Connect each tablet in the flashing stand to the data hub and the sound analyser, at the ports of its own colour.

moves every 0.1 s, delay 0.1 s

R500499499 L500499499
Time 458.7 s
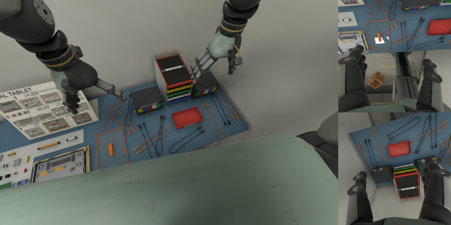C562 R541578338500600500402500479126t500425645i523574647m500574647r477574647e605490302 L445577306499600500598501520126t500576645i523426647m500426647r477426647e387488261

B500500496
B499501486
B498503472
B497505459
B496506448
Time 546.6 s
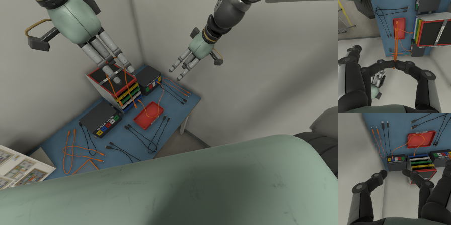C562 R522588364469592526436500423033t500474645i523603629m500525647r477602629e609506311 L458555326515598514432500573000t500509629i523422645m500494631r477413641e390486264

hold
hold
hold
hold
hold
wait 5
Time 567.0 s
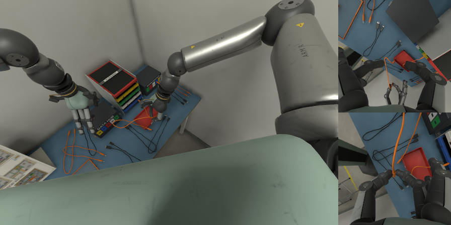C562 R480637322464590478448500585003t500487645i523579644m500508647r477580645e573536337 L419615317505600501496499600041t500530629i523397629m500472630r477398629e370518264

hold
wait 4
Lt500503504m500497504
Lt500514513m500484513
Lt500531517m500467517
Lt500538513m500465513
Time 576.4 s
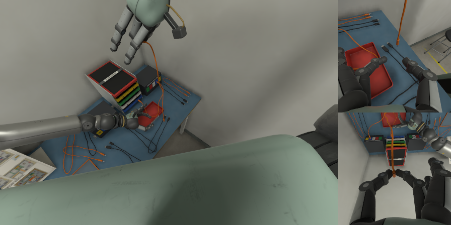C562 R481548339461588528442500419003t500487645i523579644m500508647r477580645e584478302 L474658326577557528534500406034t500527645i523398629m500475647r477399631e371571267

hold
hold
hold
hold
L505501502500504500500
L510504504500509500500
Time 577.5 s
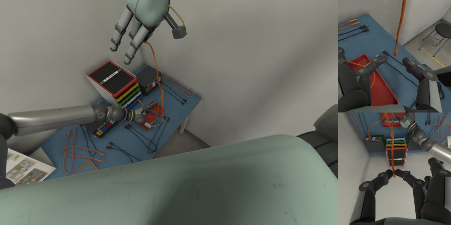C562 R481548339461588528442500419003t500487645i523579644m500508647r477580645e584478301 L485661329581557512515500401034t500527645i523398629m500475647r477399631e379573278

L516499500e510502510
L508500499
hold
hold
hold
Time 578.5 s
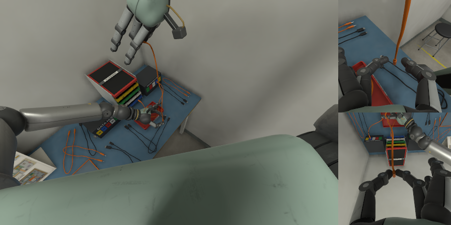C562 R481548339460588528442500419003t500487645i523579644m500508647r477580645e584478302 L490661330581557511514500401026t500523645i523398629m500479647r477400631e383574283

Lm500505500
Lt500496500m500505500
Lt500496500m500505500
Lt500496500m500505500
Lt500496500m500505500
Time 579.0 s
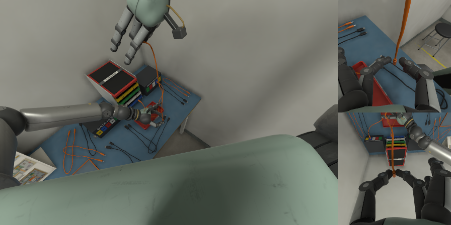C562 R481548339460588528442500419003t500487645i523579644m500508647r477580645e584478302 L490662330581557511514500401014t500518645i523398629m500486647r477400631e383574283

Lt500496500m500505500
Lt500496500m500505500
Lt500496500m500505500
Lt500498499m500505498
Lt500493497i500503503m500513493r500500499
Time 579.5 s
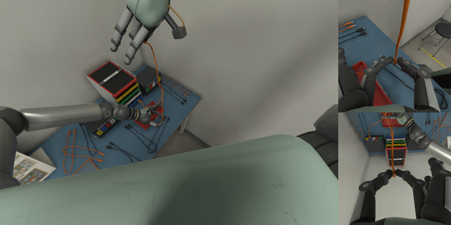C562 R481548339460588528442500419003t500487645i523579644m500508647r477580645e584478302 L490662330581557511514500401006t500514645i523398629m500491648r477400631e383574283

Lt500488494i500505504m500521488r500503503
Lt500486493i500506505m500521488r500506505
Lt500485493i500506505m500521489r500506505
Lt500486494i500506505r500506505
Li500507505r500505504
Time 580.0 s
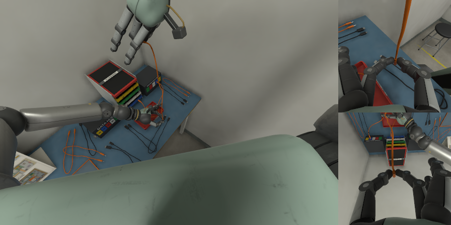C562 R481548339460588528442500419003t500487645i523579644m500508647r477580645e584478302 L490662330581557511514500401003t500513644i523404635m500493646r477406637e383574283

Li500507504
Li500507504r500502501
Lt500490496m500516492
Lt500496499i500498499m500506498r500499500
Lt500501500i500496498m500499500
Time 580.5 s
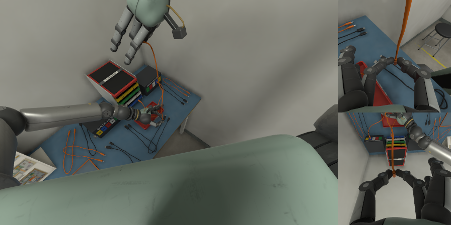C562 R481548339460588528442500419003t500487645i523579644m500508647r477580645e584478302 L490662330581557511514500401003t500513644i523413640m500492646r477411640e383574283

hold
hold
Lt500501499m500500499
Lt500503500m500498500
Lt500508500i500496497m500491500r500494496
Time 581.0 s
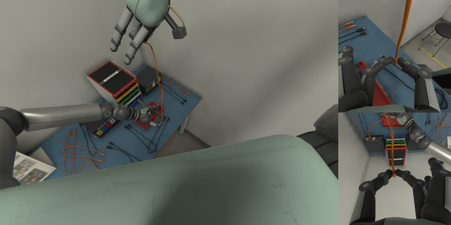C562 R481548339460588528442500419003t500487645i523579644m500508647r477580645e584478302 L490662330581557511514500401007t500515644i523409638m500490646r477411640e383574283

Lt500512500i500493494m500486500r500491493
Lt500510500i500491493r500493495
Lt500506500i500493494r500490492
Lt500502500i500495496
Lr500493494
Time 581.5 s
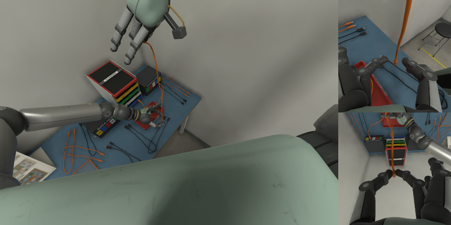C562 R481548339460588528442500419003t500487645i523579644m500508647r477580645e584478302 L490662330581557511514500401032t500526644i523400631m500477646r477403634e383574283

Lt500499500
Li500499499r500498498
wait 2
L500500499499500497500t500498500m500503500
L499501498497500494500m500503499
L499501498t500494498i500503503m500510497r500500499
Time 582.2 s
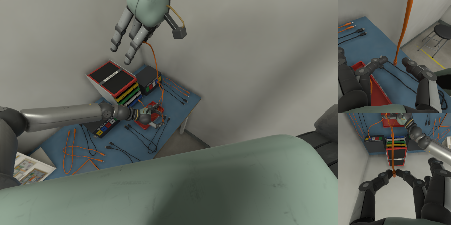C562 R481548339460588528442500419003t500487645i523579644m500508647r477580645e584478302 L490662330583555511514498401030t500525644i523398629m500477646r477400631e383575283

Lt500498500i500499500m500501500r500498498
Lt500497501m500502501r500497497
Lt500498501i500499499m500501502
Lt500497501m500503501
Lt500496500m500504500
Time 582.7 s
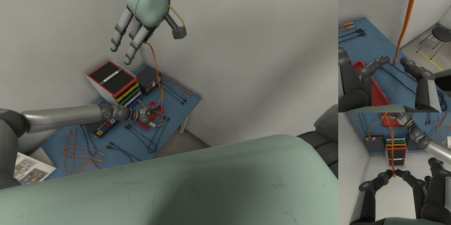C562 R481548339460588528442500419003t500487645i523579644m500508647r477580645e584478302 L490662330584553510514497401022t500521645i523399630m500482647r477401633e383576282

Lt500495500m500505500
Lt500495500m500505500
Lt500495500m500505500
Lt500495500m500505500
Lt500495500m500505500
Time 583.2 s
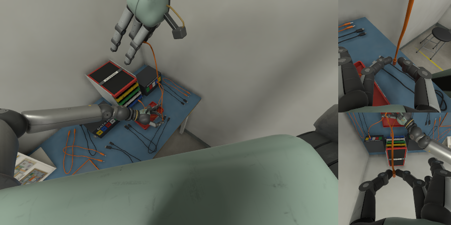C562 R481548339460588528442500419003t500487645i523579644m500508647r477580645e584478302 L490662330584553510514497401009t500515645i523400631m500488647r477401632e383576282

Lt500495500m500505500
Lt500497498i500498498m500506497r500497497
Lt500492496i500501500m500515493r500499499
Lt500487493i500504503m500522487r500503502
Li500506505r500505504
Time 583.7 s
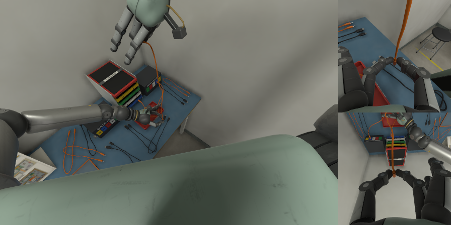C562 R481548339460588528442500419003t500487645i523579644m500508647r477580645e584478302 L490662330584553510514497401004t500512644i523402633m500491646r477402633e383576282

Lt500486494i500505504m500522489r500505504
Li500503502m500521489r500503502
Li500503502r500502502
Lr500502501
R501500500 L500499499i500503502r500502501
R504503504 L498495498500500502500
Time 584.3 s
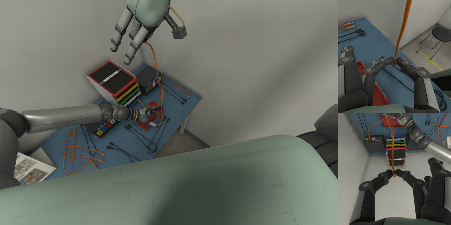C562 R481548339460588528442500419003t500487645i523579644m500508647r477580645e584478302 L490662330584553510514497401003t500512644i523410639m500491646r477410639e383576282

R509507511 L495489496500500504500
R514512518 L491482494500500507500
R519517524e509510508 L488476493500501510500
R523520531 L485470493502503514500
R525523536501501500500 L481465494505504517500e491458503
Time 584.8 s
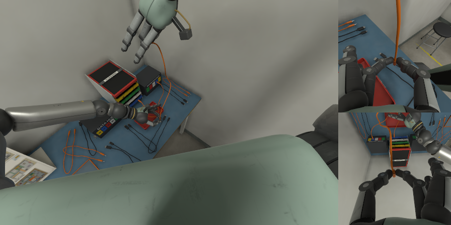C562 R487553347461588528442499419003t500487645i523579644m500508647r477580645e588481304 L486655328578562510514498401003t500512644i523412641m500491646r477416643e379568281

R526525537500503499500 L475460499510507520500e493450504
R525523535499504499500 L471459504515511523500
R521519530499505498500 L468460509519515525500
R517515524499505498500 L468462513521517525500
R513512519498506498500 L469466515521519524500
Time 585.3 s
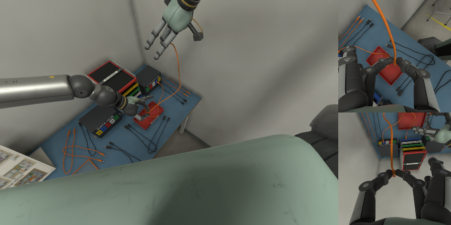C562 R499565367463589528438499422003t500487645i523579644m500508647r477579645e592489310 L470635329551584517494523403003t500512644i523413641m500491646r477416643e375543281

R512511518498506498500 L469467517519521526500
R511511517499506498500e491502508 L470469518517521527500e516459509
R512511518499506498500 L471469519515521528500
R511512517499506498500e493509512 L472470518511521529500
R509516516499505498500e495517515 L474471517509521531500
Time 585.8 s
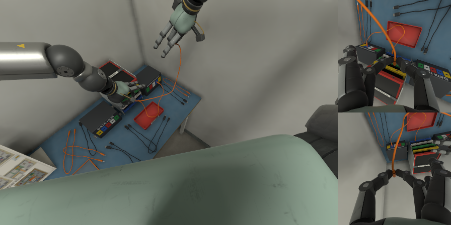C562 R506573378470591529430499429003t500487645i523579644m500508647r477579645e589492314 L452618339516592535444538426003t500512644i523413641m500491646r477416643e380522282

R505523517500503500500 L479474515509521531500
R500531517501501501500 L485478511510521529500
R492541513502497502500 L496486505511519523500
R484547509504494504500 L506495500512517517500
R480549505505492505500 L514503495512514511500e523498516
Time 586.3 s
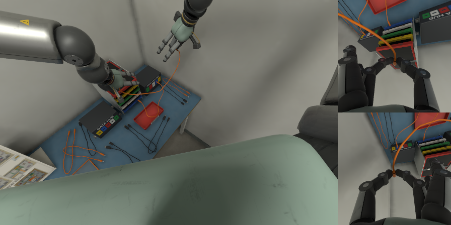C562 R506589388471591530427499431003t500487645i523579644m500508647r477579645e586503323 L441606346485585551409508460003t500512644i523413641m500491646r477416643e393507287

R478550503505491506500e497539519 L520507492511511506500e523502517
R479549502505491505500e496541517 L521508491509509503500e522506517
R481546502505493505500e492536515 L518508492508507502500
R483542502505494504500e492533512 L514506493506505502500
R487535502504496503500e495535510 L509504494504504501500
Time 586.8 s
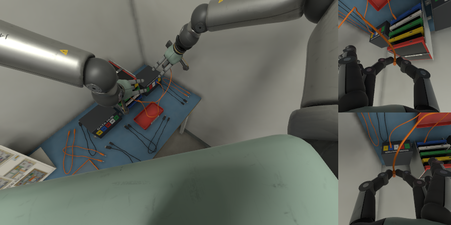C562 R495616390458585532438499421003t500487645i523579644m500508647r477579645e584521332 L451609344487571569402501481003t500512644i523413641m500491646r477416643e405508296

R489532501502497502500e494532508 L507503495503503501500
R491531502501498501500 L505503496503502501500
R492530502501498501500 L503502497
R492530503 L502501498501500500500
R493531503 L501501498
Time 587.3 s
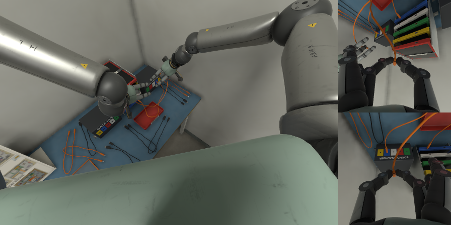C562 R489634392454583532443500418003t500487645i523579644m500508647r477579645e580537336 L454610342490567574401500486003t500512644i523413641m500491646r477416643e412509300

R494530503501500500500 L500501498
R494531503 L500501498
R494530503
R494531503 L501500498
R494531503e486530499 L501501498
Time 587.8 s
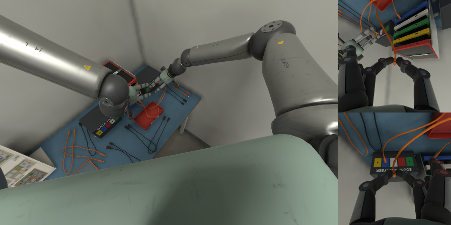C562 R486652395454582532443500418003t500487645i523579644m500508647r477579645e573549337 L455611342490567574401500486003t500512644i523413641m500491646r477416643e413510301

R495529503
R495527503 L500500499
R496521503
R497515500 L500500498
R499506499
